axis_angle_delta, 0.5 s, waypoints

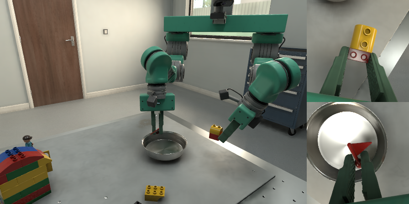R 670 -115 59, 16 8 -98, 42 -91 -1, 12. L 633 92 71, -11 -46 -88, -97 24 0, 31. Base. Camera 1256 100 399, -88 -34 -34, -36 93 0

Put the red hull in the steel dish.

right position: 0.1 -0.8 -0.3; rotation: -0.54 0.84 0.00 2.5; gripper: 0.0
left position: -0.1 0.0 0.0; rotation: -0.12 0.90 -0.42 0.1; gripper: 0.0
base: 0.0 0.0 0.0
